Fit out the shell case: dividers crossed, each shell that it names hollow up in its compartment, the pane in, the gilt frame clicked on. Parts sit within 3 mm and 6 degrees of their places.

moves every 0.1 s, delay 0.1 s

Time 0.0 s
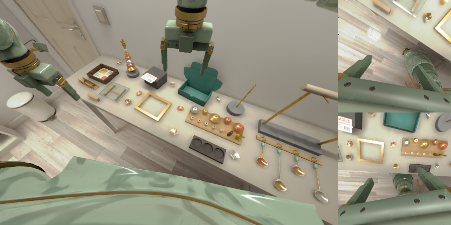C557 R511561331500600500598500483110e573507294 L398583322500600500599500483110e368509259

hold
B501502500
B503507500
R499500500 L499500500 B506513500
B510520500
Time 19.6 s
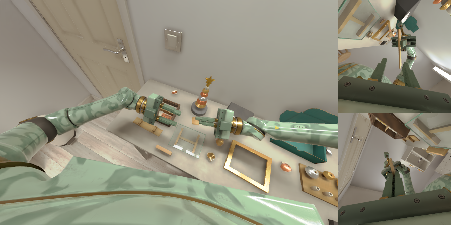C557 R528602309402506521489568427003e625552263 L509596305594512469527417549040e395584287

R505497497504497505500 L525493493484489495500
R501499499 L519495495489492496500
L510497498494495498500
hold
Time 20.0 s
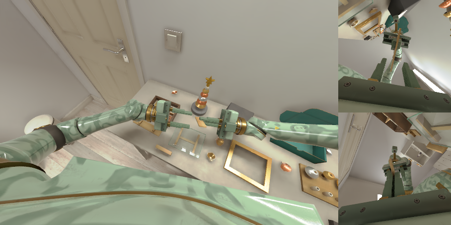C557 R530601308401499517487570430003e625554263 L519594303598500482513429569040e399591283

hold
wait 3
R499499501
hold
hold
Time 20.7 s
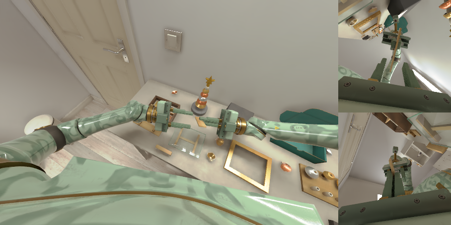C557 R530600308401499517487570430003e625554263 L519594303599500483512429570040e400592283

R500500499
hold
L505501498500500500480
L513502497499499500500
L518502496
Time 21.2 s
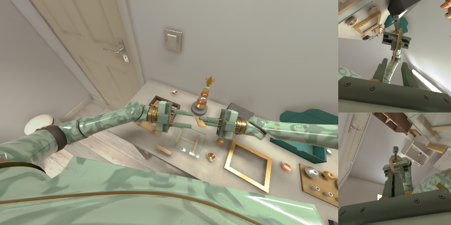C557 R530600308401499517488570430003e625554263 L521594303599500483512429570022e401592283

L518501496
L513500497
hold
hold
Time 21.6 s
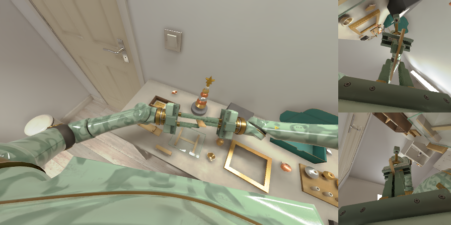C557 R530600308401499517487570430003e624554263 L527595302599500484511430571020e406594285

hold
L500500500500500500480
hold
hold
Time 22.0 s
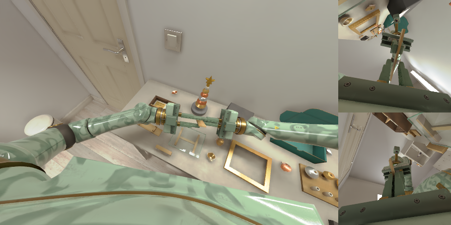C557 R530600308401499517487570430003e625554263 L527595302599500484511430571004e406594286

L500499499
hold
hold
R500500500500500500517
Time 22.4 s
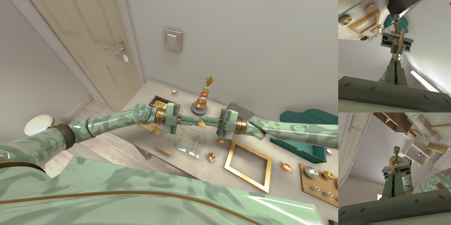C557 R530600308401499517487570430003e625554263 L527595302599500484511430571003e406594286

hold
hold
hold
R502500499
R511500497
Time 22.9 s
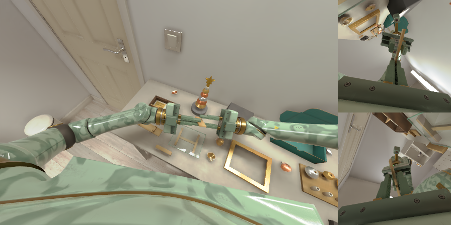C557 R530601308401499517487570430020e625554263 L528595302599500484511430571003e406594286

R523500496500500499500
R531501495498504498503
R532501495496508496505 L498500500
R527502496493512492500 L490500502
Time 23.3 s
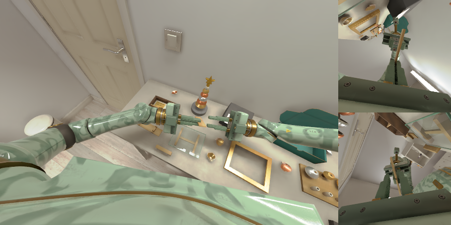C557 R540601306402502521486569429025e628551257 L527595302599500484511430571003e406594285

R520503498490516490503 L483501505501500501500
R517504499489518490500 L481505509506504506500
R517504499489519489503 L482509511512509511500
R518504499489518489500 L483512514514510513500
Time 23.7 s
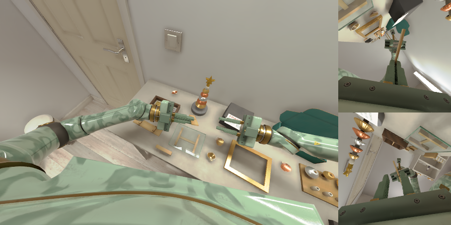C557 R550602306412520542477561424031e634546243 L521597305598507480518427566003e402591286

R519504498487518489503 L482513516514510513500
R518504497486517489500 L482512516514511513500
R519505496486517488504 L482513517515511514500
R520505496485516488500 L483513517515511514500
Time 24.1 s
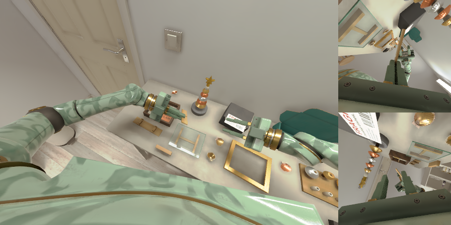C557 R557604304430544557466550420038e637542230 L513602311590531469542421544003e400581295

R520504496484516489503 L482512517514511514500
R520504495484515489500e499500490 L481512518514510514500
R520505494483515489503e499502495 L481512518515510514500
R520505493482514489500 L481512518515511514500
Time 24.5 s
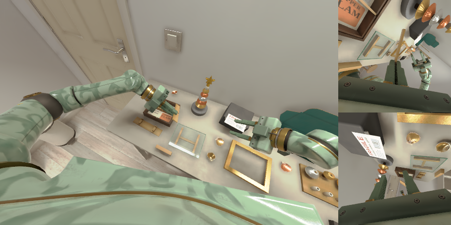C557 R566606302453567557455538419044e637541223 L505607319576556465564425519003e401573301

R520504492481513490504 L482511518514511513500
R520504492481513490500 L481511518514510513500
R519503492481513490503 L481511519515510514500
R519503491481512490500 L481511519515511514500
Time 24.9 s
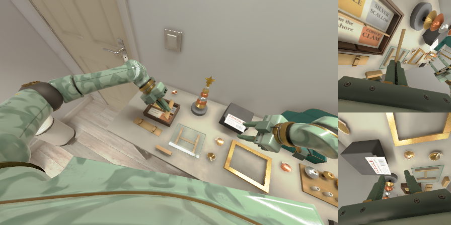C557 R575608298475587542443522421051e637540226 L496613327557576469578438492003e403566307

R519503491480510491503 L481510519514511514500
R521503490479510491500 L481510519514511513500
R523502488479511491500 L484511518514510512500
R531501483482514493500 L488514513512508510500
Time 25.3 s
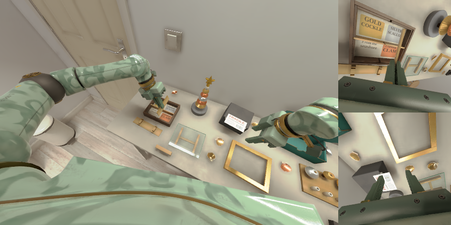C557 R583610294492598517433507426054e636537234 L488618335535591479585459467003e407561310

R539501479486517495500 L493516508508505507500
R544502477492520497500 L498516502504502504500
R548502476497522499503 L502515499
R550502474500523499500 L502510499
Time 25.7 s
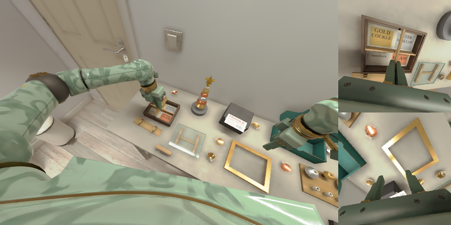C557 R600610285499600500416499446054e637537229 L486625338525596486586471458003e409562311

R549502473500522499500
R547502471500521499500e491510454
R547502469500521499500e489511456
R546502468500521499500e487510460
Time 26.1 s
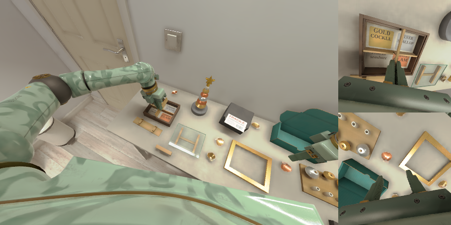C557 R621611273499600500403499476057e635541206 L486626338525596486586471458003e410563311

R545502466499522499500e487507465
R543503465500522499500e486507469
R541503463500521499500e485506470
R541502463500521499500e486505475
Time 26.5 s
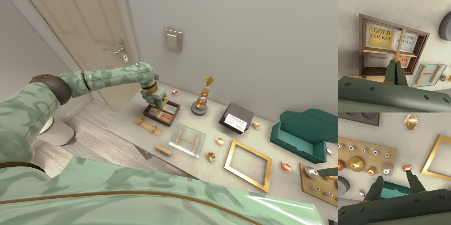C557 R639612259499600500400499508057e629545190 L486626338525596486586471458003e410564311

R541503461499521499500e487503478
R539503460499521499500e489503483
R538503461500521499500e490504486
R538504460500521499500e491503488
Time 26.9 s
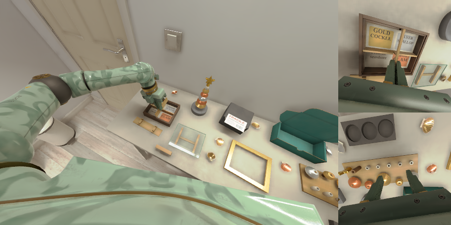C557 R657614242499600500408499539057e624546181 L486626338525596486586471458003e410563311

R537504458500521499500e493503491
R536504458499521499500e495502494
R535504458499522499500e496505497
R535504457500521499500
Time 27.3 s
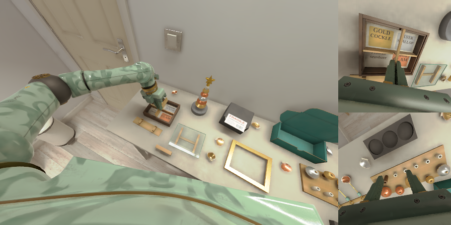C557 R672615225499600500425499566057e621548177 L486626338525596486586471458003e410563311

R534506457500521499500
R533512460499520499500
R529517467499517498500
R518521479499511498500
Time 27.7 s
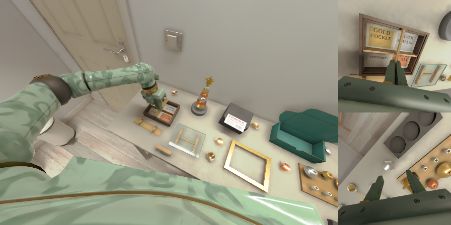C557 R687621208499600501448499586057e622550179 L486627338525596487586471458003e410564311

R508521490e503512508
R503512498e500510504
R501503500
hold
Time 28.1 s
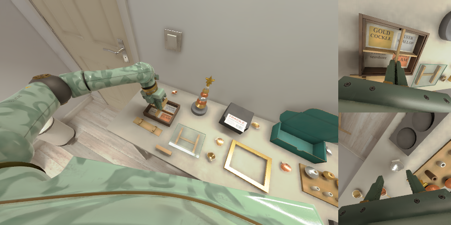C557 R690627204500600500454500589057e623554182 L486626338525596486586471458003e410564311

hold
L499504500
L499507500
L499506500
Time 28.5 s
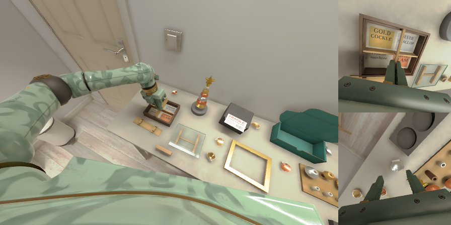C557 R690627204500600500454500589057e623554182 L486628338525596486586471458003e410564311

L499503500
L499502501500499501500
hold
L498503501
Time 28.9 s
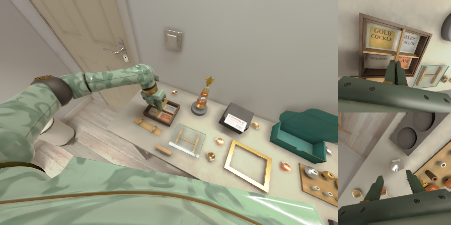C557 R690627204500600500454500589057e623554182 L486628339525596487586472459003e410565311

L498503501501500501500
L498503501503500506500
L499503500505500510500
L500502500506500512500
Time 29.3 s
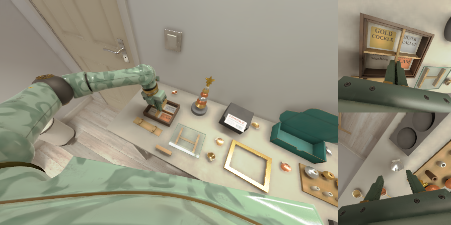C557 R690627204500600500454500589057e623554182 L485629339520597489588478458003e411564311

L500503500506500512500
L501503500505500511500
L501502500504500508500
L501501499503500504500
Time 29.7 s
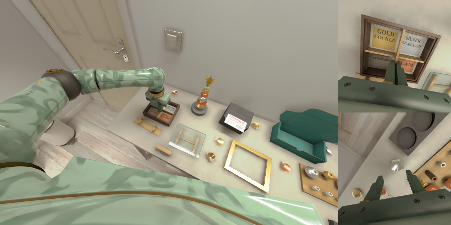C557 R690627204500600500454500589057e623554182 L486631338502600497590496457003e418562315

hold
hold
R495507501502498497500 L500505500499500500507
R491515503503497494500 L500510500
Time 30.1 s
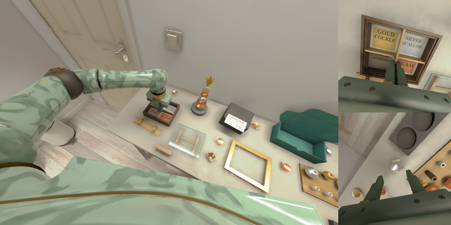C557 R690627204501600500454500589057e623554182 L486631338500600499590499457003e419561315

R492518503502498495500 L500510499
R496519502 L500508499
R499519501 L500505500
R501516501 L500502500500500500512
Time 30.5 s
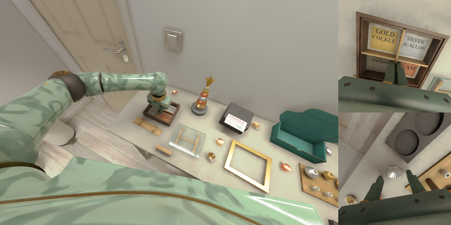C557 R687636205506600503452501588057e619559179 L486635338500600498590499457003e421564315

R501509500
hold
R499500499
R499500500500500500497
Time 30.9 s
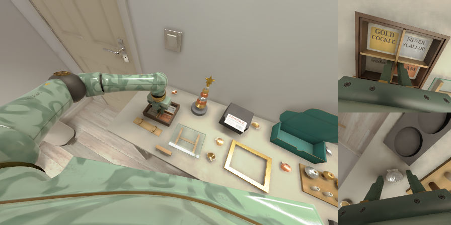C557 R687639205506600503452500588057e620561180 L486635338500600498590499457016e420564315

R500500500
R500499500500500500497
R500499500501500500497
R500500500501500500497
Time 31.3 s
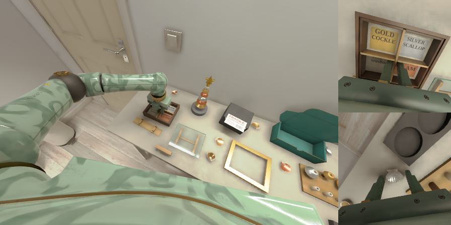C557 R687639205506600503452500588051e620561180 L486635338500600498590499457016e420564315

R500500500500500500497
R500500500499500500497
R500499499500500500497
R500499499500500500497
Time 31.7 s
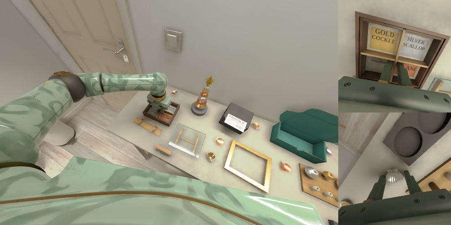C557 R687640205506600503452500588045e620561180 L486635338500600498590499457016e420564315

R499500499500500500497
R499500500500500500497
R500500500500500500497
hold
R500500500500500500497
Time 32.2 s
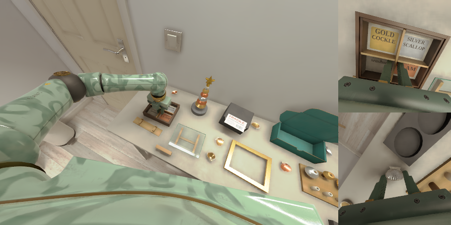C557 R687639205506600503452500588041e620561180 L486635338500600498590499457016e420564315

hold
hold
R500490500 L500488500
R499479502500499500500e497493493 L501476499501502500503
R494469507500496500500 L505472495501507500500
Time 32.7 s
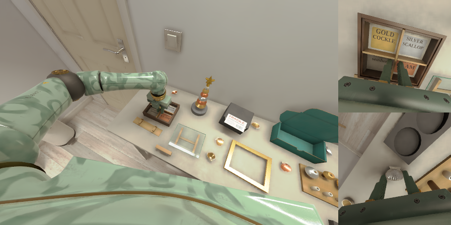C557 R687636205506600503452500587041e620560180 L486632338500600498590499457016e420563315

R488465515500492500500 L510473489500515500506
R481471526499486500500 L517482483499524500500
R475480534498481501500 L522494479500531500504
R472485537498479501500e500490497 L524499478500534500500
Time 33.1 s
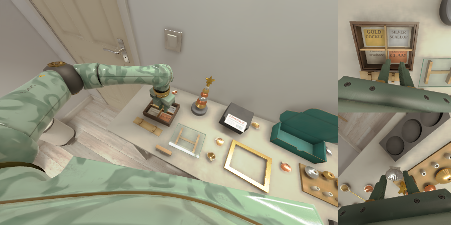C557 R681623213506600503438502579041e618554175 L492623333500600499575499434025e422558317

R471486538499479501500e501492499 L524500477500535500504
R471487538499480501500e502493501 L524500477500534499500
R470489538499481501500e506494506 L524499477500534499504
R469491539499479501500e508492508 L524499477500535500500
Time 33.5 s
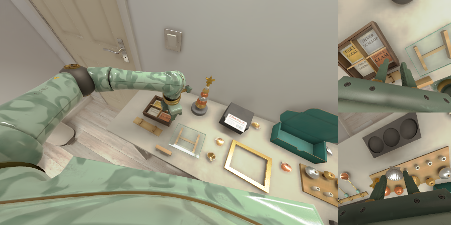C557 R668617229505600502417503556041e619549174 L502623323500600499531499405033e430560318

R470494538499478501500e510493512 L524500477500534500504
R470495539499477501500e512494515 L524500477500534500500
R469495539499477501500e513495518 L524500477500534500504
R469496538499478501500e514496522 L524500477500534500500
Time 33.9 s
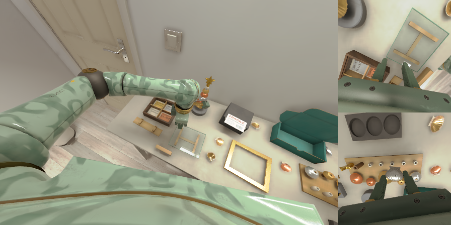C557 R655614246504600502403504525041e623546179 L513623313500600499478499402041e440563318

R469497538499478501500e514496523 L524499477500533499504
R468498538499478501500 L524499476501534499500
R468498537499478500500 L523500477501534500500
R467498537499476500500 L524500477500535500500
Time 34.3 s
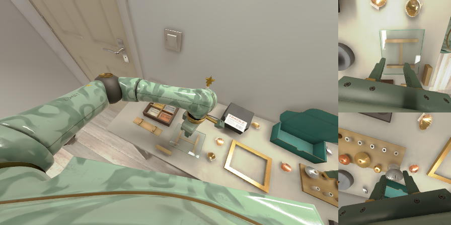C557 R641613262504600501400504492041e629544190 L524623303500600499433500426046e451566316

R467498536499476501500 L524499477500534500504
R465498534499477501500 L523499477500533500500e526508488
R463498533500479501500 L524500476500534500500
R463499530500481501500 L524499477501535499500
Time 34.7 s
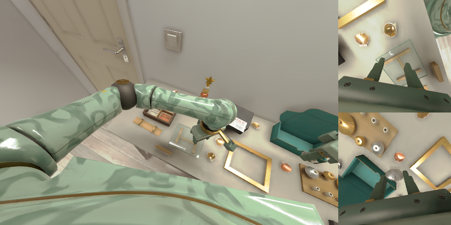C557 R626612278503600500410503457041e635541206 L534623293500600499405499470050e463569311

R465499526500484501500 L523499477501534499500
R471499519500487501500 L523500478500533500500
R479499511500491501500 L521501479500531500503
R490499505500496501500 L514505485500521500500e514509486
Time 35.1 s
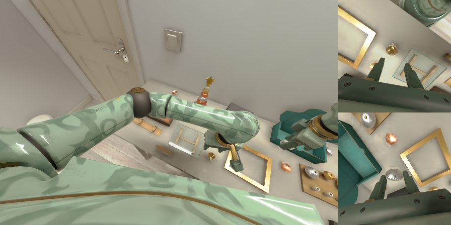C557 R613612287503600500422502438041e637539222 L545623283500600499402500521051e475571305

L508509492500511500500
L503507497500505499500
hold
hold
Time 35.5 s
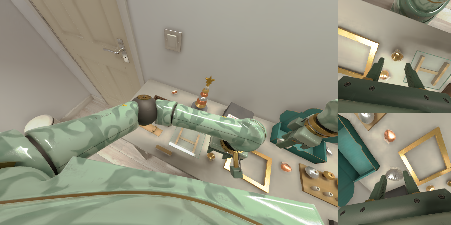C557 R611612288502600500423501436041e637538224 L548626280500600499407500537053e479574300

hold
hold
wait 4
L498503500501494500500
L497508500501487500500
